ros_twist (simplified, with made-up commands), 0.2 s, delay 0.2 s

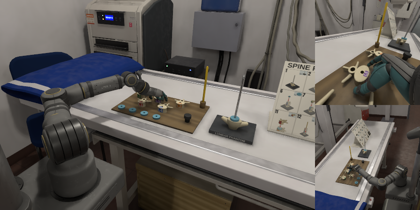R 631 9 28, 59 12 -80, 20 -98 0, 47, tips 13 -1 104, 13 80 105, 5 37 62. Base. Camera -239 -436 515, 78 41 -47, 47 -88 1

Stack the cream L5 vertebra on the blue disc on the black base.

twist: {linear: {x: 0.001, y: -0.001, z: -0.006}, angular: {x: 0.00, y: 0.00, z: 0.02}}
gripper: {position: 0.033}
thumb: {thumb_x: 0.000, thumb_y: 0.046, thumb_z: 0.000}
index: {index_x: 0.000, index_y: -0.046, index_z: 0.000}
middle: {middle_x: 0.000, middle_y: 0.000, middle_z: 0.000}
cmd_vel: {linear: {x: 0.000, y: 0.000}, angular: {z: 0.00}}
